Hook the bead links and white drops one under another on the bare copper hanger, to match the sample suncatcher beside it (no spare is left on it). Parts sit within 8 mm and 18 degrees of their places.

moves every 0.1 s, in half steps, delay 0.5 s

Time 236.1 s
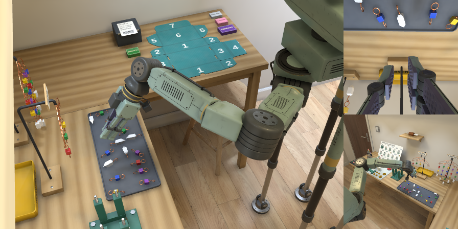C545 R440707439449584483531500405019e541659390

R536556518500576453500
R527544511502564470500
R518534508502550482500
R508522503502528493500
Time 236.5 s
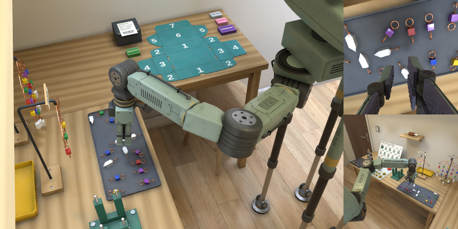C545 R450720444491599491503492400019e530663395

R503516503
R500510500
R500506500
hold
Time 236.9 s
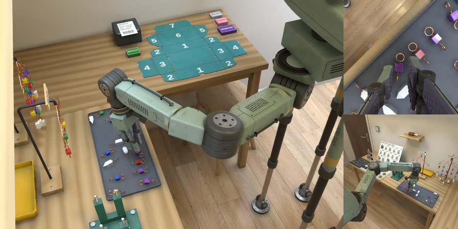C545 R457730447517598490452499412019e521671401

hold
hold
R500506497
R500512497
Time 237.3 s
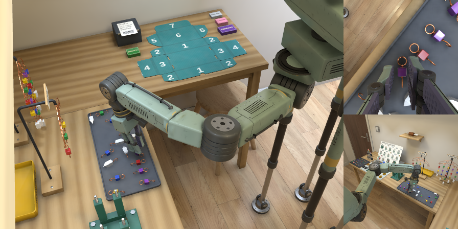C545 R458733447517598489445501417019e520673401

R500518497497500500500
R499522499e499502501
R500520500
R500514500
R500508500
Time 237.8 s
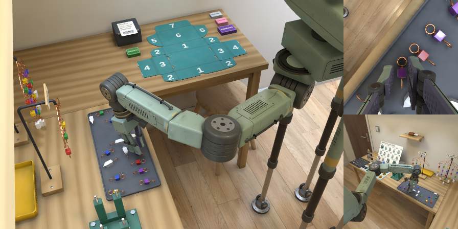C545 R458734447517598489445500416019e520674401

hold
hold
R500500500500500500491
hold
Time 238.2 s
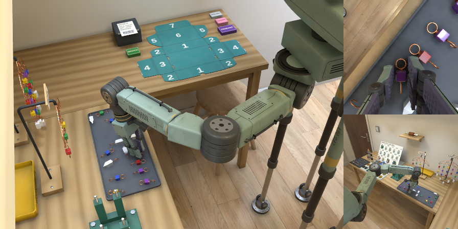C545 R458738447517598488445499416019e520675401

hold
hold
R500500500500500500495
hold
hold
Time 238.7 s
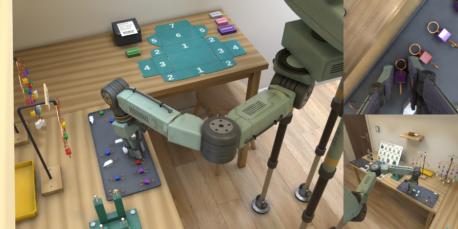C545 R458739447517598488445499416018e520675401

hold
R500496500
R500486500
R499476501501496501500
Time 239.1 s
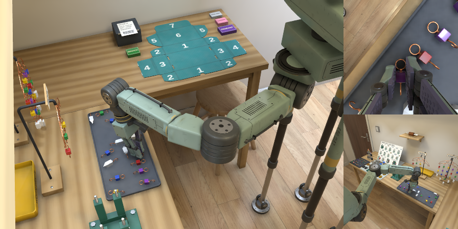C545 R458739447517598488445499416013e520675401

R493470498500482506500
R486462497498462510500
R475452496497442523500e514468495
R465444495499430537500e530454485
R456436494501424551500
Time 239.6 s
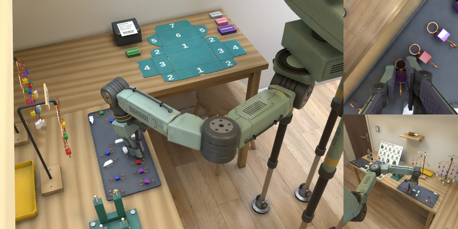C545 R458738447517598488445499416013e520675401

R452436493504428562500
R451438494505444567500
R449436493502462567500
R448438494495480565500
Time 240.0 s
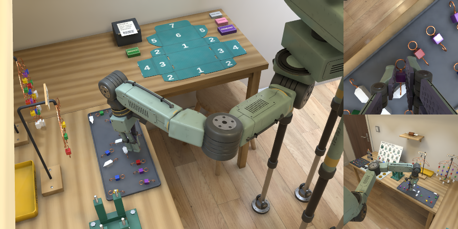C545 R454728446508599491476493403013e524668399

R449440496487494562500e520502486
R449442496481500562500e512510489
R446442493481500562500
R445442494480500560500
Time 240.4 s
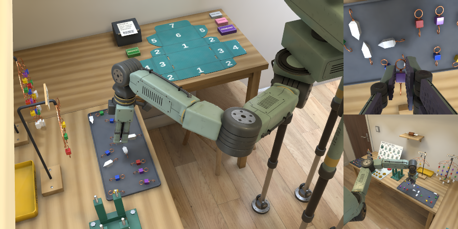C545 R443715445468594488526496403013e534661394

R446446496480500557500
R449452496483500552500e487520501
R456462494486500543500e486520502
R469476493491500531500e487516504
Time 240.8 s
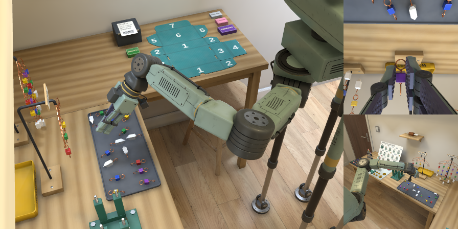C545 R434703444434572478531500405013e537661392

R479488495494500517500e492514500
R486494497e494508500
R492498497499500501500e497504500
R494500497e500502500
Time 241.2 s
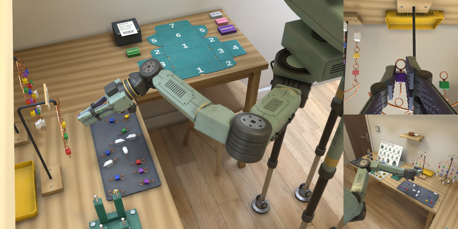C545 R422691443411536471531500405013e535664392

hold
hold
hold
hold
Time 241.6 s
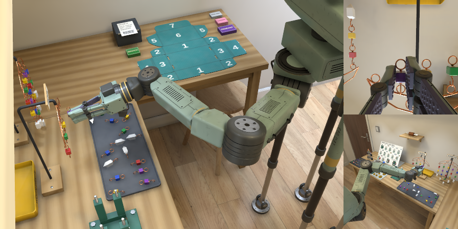C545 R417687441407521469531500405013e533667392

R496498498
R493494498
R489492497501500501500
R487494495
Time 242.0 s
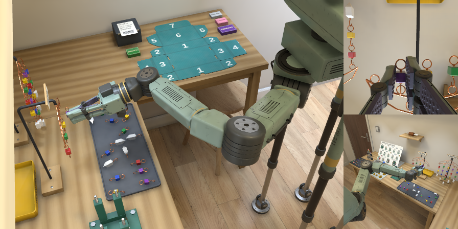C545 R416688441407521469531500405013e533667392

R486498494
R486500497
R489502497
R492506497e497496503
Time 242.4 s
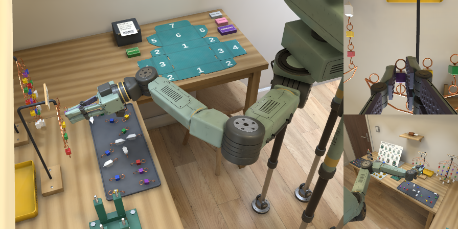C545 R415687441407521469531500405013e533667393

R496508498
R499510501
hold
hold
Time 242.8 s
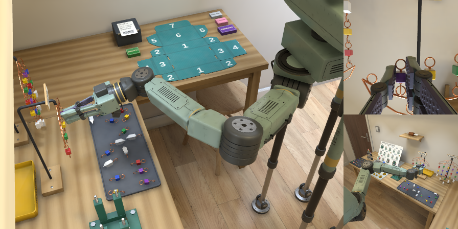C545 R412686440407521469531500405013e532667393

R500500500
hold
R500500500501500499510
R500500500500500500506
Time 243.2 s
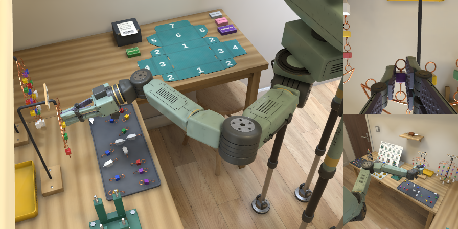C545 R411688440407520469531500405013e531668393

hold
hold
hold
hold
R504500502
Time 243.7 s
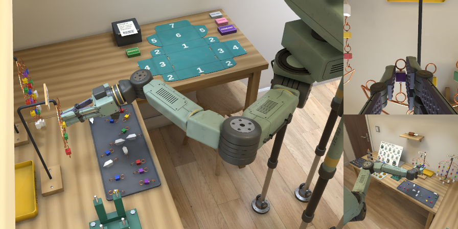C545 R411688440407521470531501405016e531668393

R514500503501500499500
R524502508502500496500
R529510519503500489500
R529520531508500476500e497474511
R531536548513500458500
R532548563517500442500
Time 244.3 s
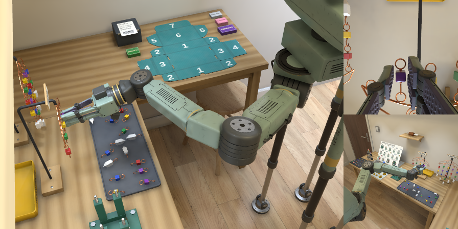C545 R412688440407520469531500405019e531668393

R529558572522500433500
R523564571523500429500e442496555
R520568574523500426500e433506566
R520566574522502427500
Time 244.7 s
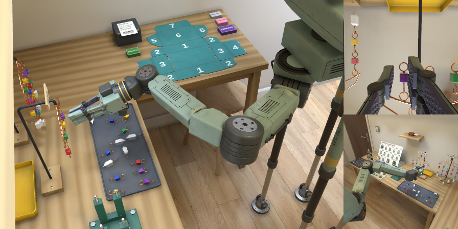C545 R417691444409530470531501405019e532666393

R520568574519508427500
R520570574516514424500
R519570570512526428500
R518568566509536434500
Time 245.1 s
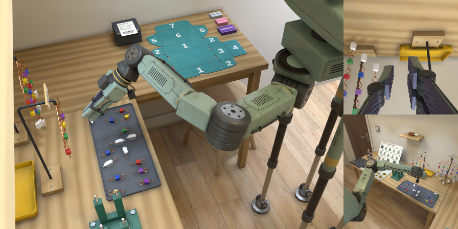C545 R423702458433571478531500405019e523663402

R514562556507540449500e455538601
R510550540505536468500
R506534521505524485500
R503524509503510494500
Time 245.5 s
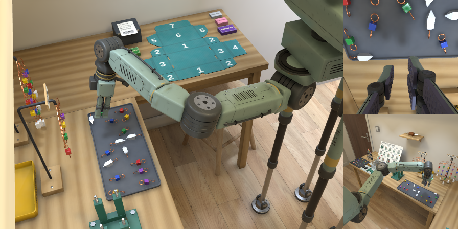C545 R427717474480598493526498403019e507670419

R499514499500502500500
R500508500
hold
hold
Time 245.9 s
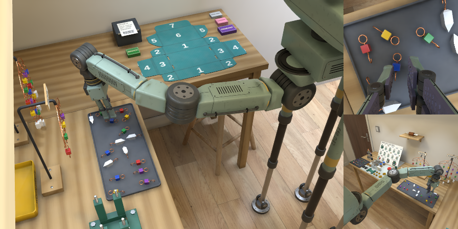C545 R430730486518598499498499400019e496678440

hold
R499506499
R499512499
R499520499
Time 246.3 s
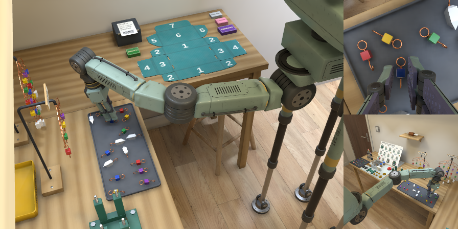C545 R431734487521598499493500400019e495681442

R499522499
R500520497
R501516499
R500508500
hold
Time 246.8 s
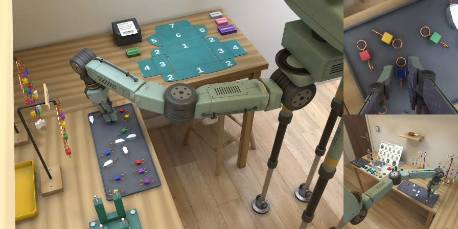C545 R431735487521598499493500400019e495682441

hold
R500500500
R500500500500500500491
hold
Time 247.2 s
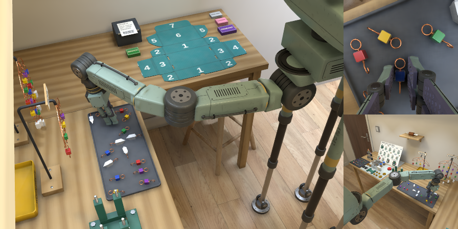C545 R431739487521598499493500400019e495684441

hold
hold
R500500500500500500495
hold
hold
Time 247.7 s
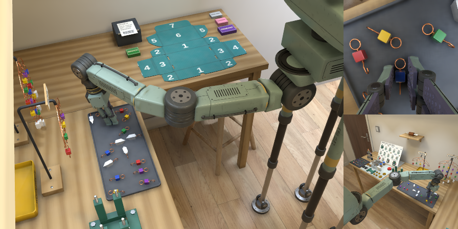C545 R431739487521598499493500400018e495684441

R500498500
R500494500
R499482499
R499470496500496503500
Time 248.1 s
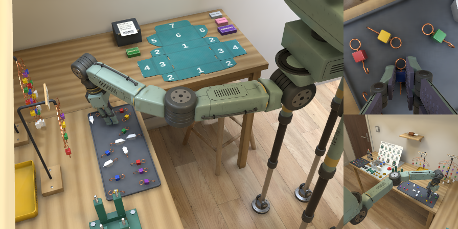C545 R431739487521598499493500400013e495684441

R495456489497482511500e512466475
R489446474494468525500e520458448
R484436460493460545500e534456416
R480432453493460559500e550450401
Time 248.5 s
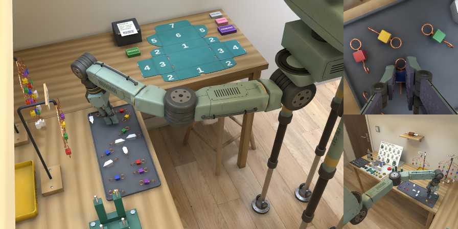C545 R431738487521598499493500400013e495684441

R479432446491470569500e559446403
R479434446488480572500e563452413
R478434447485490572500e562454428
R478434447480498572500
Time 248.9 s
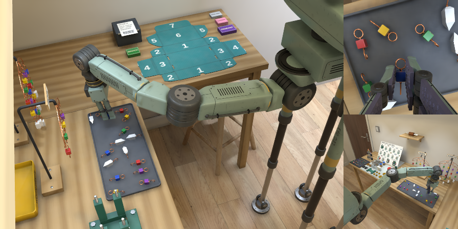C545 R429728483507600497510497401013e498678436

R476438446477500571500
R475440444478500570500
R470440445478500570500e536492466
R470444451478500564500e526502472
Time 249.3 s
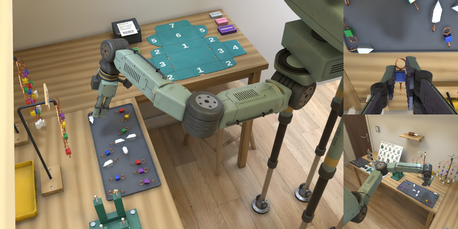C545 R424714471458590487531500405013e510667415

R474458461484500550500e513514482
R480474473489500535500e506516489
R484486483494500520500
R487494493
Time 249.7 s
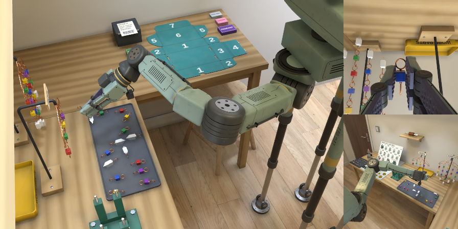C545 R419700459420554474531500405013e521661404

R492498497
R496500498
hold
hold
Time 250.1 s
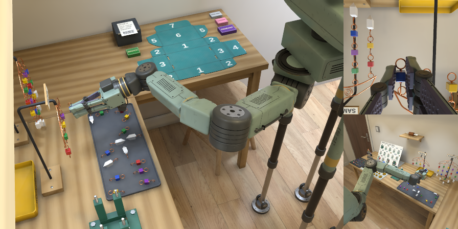C545 R414693452407522470531500405013e525663400

hold
R496496498499498501500
R493492498
R489490497
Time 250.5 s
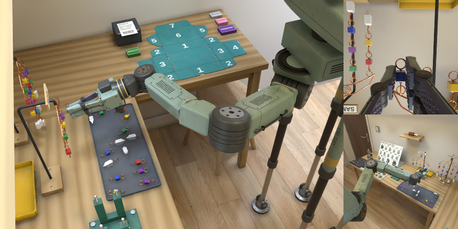C545 R413692451407521470531500405013e525664399

R486492494
R486496494
R487500495
R489502497
R492506497e496498504
R496510498
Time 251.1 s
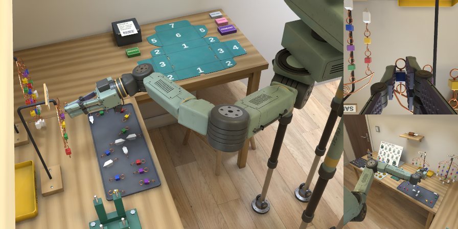C545 R411691451407520469531500405013e524663400

R499510501
hold
R500504500
hold
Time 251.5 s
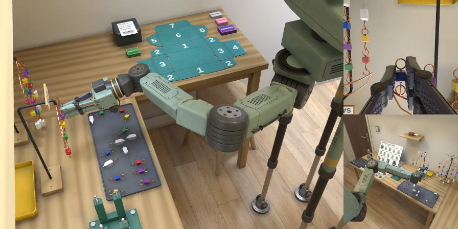C545 R408691450407520469532500405013e523664401

hold
R500500500500500500510
R500500500500500500506
hold
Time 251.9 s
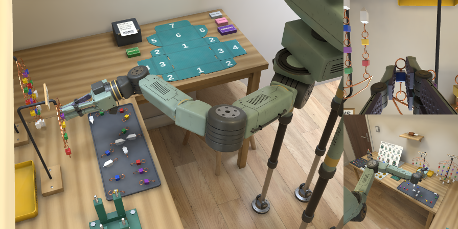C545 R408692450407520469531500405013e523664401

hold
hold
R501500501
R504500502
R514500503
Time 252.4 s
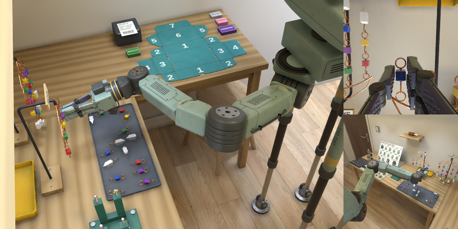C545 R408692450407520469531500405019e523665401

R524502502502500496500
R534512493505500485500
R542524474508500471500e536476480
R550542451514498454500e549488465
R556556434519498438500e551508458
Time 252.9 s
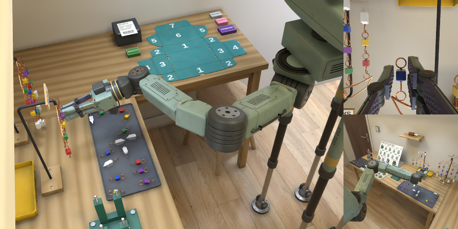C545 R409692450407520469531500405019e523665401

R553564425523500431500
R548566422523502429500
R543566421522504427500
R543568418518510426500
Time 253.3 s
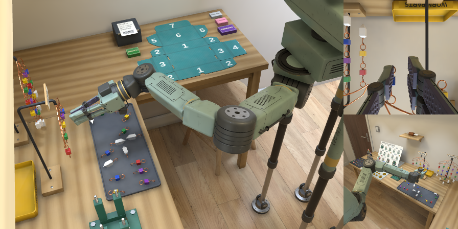C545 R418698445414541470532499405019e531662395

R545570419515520425500
R543570423513526430500
R539566433512530442500e466534516
R530558450510528461500e474526513
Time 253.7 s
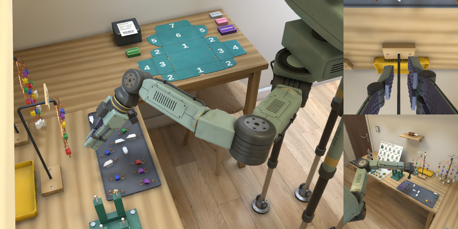C545 R428710430441578480531499405019e537664390

R519542471505518479500
R507524487500508492500
R502512496
R499508499
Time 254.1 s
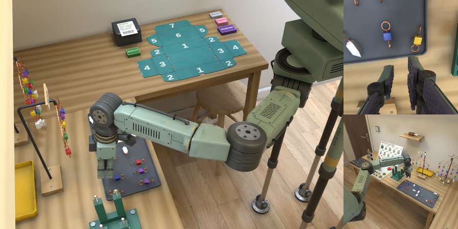C545 R437724413486599496515498401019e533670391

R500506500
hold
R500500500
hold
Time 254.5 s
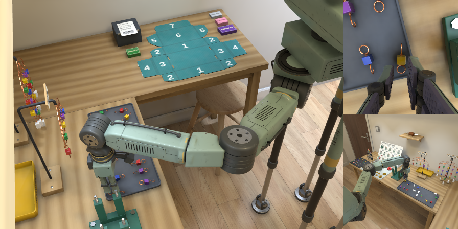C545 R441732408500600501503501400019e530675392

hold
R500506500
R500512500
R500518500
R500522500
R500520500
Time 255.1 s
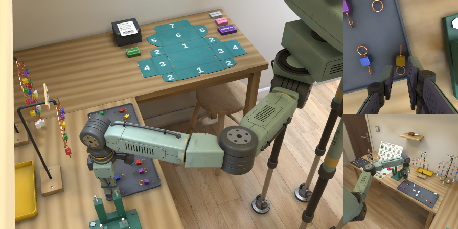C545 R441733408500600500503500400019e530676392

R500516500
hold
hold
R500500500499502501500
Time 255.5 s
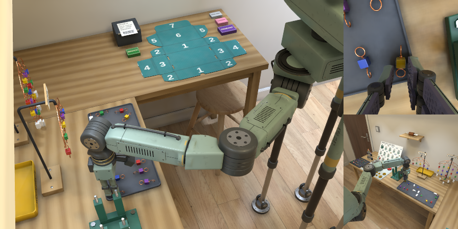C545 R441736408500600500503500400019e530677392

hold
R500500500500500500500
hold
R500500500500500500491
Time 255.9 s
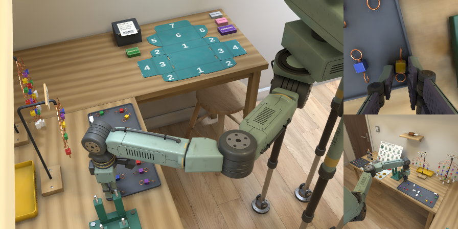C545 R441739408500600500503500400019e530679392

hold
hold
hold
R500500500500500500495
hold
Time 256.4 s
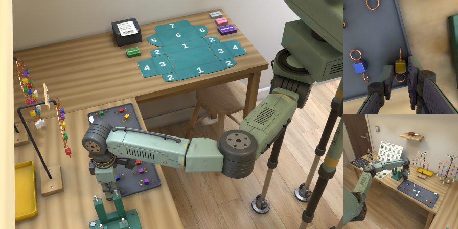C545 R441739408500600500503500400019e530679392

hold
hold
hold
R500498500
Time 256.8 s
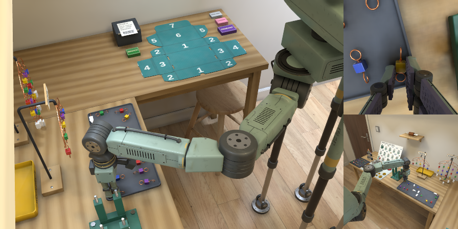C545 R441739408500600500503500400013e530679392

R500496500
R500488500
R499480501
R499474501500502500500
R499474501500508500500
R497474500500516500500e498484504
R494474500500528500500e496480507
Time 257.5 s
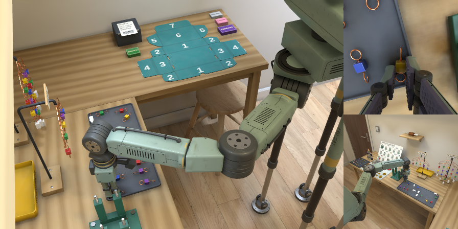C545 R441738408500600500503500400013e530679392

R490474501500542500500
R489476502499556501500
R489474502494566508500
R489470505491576517500e519488488
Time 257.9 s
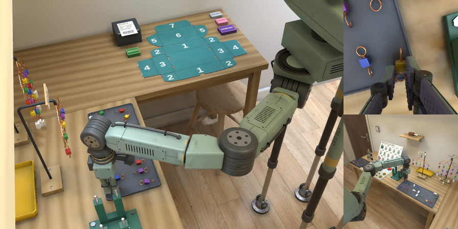C545 R441734408500600500500500400013e530677392

R490468504482580525500e536484477
R490468504476582533500e552486468
R491470505468580539500e563492462
R491472505461578540500e569494462
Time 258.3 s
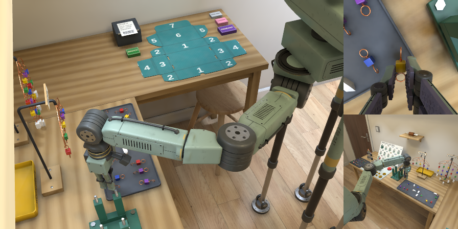C545 R439728408499600500471499404013e528674394

R491474505452574540500e567494467
R491472505444572539500e564492472
R491472505438566536500e559490478
R490474504433562533500e549488484
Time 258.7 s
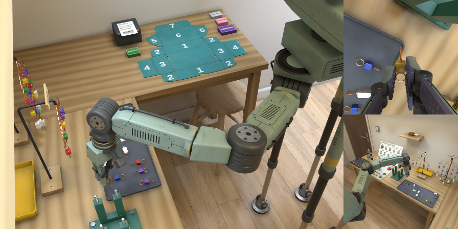C545 R436722409480598493425480437013e535671389

R490474504427556533500e540488490
R490476504423548532500
R489476505417542532500
R487476504416534530500
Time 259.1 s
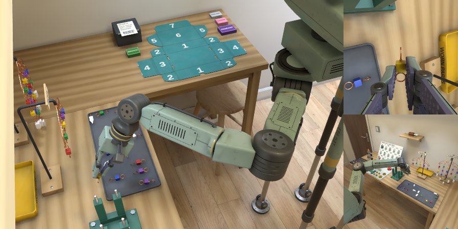C545 R435716410446582481417444497013e549670383

R487478504420524529500
R486482502427516528500
R486486502441508525500
R486490500457504521500
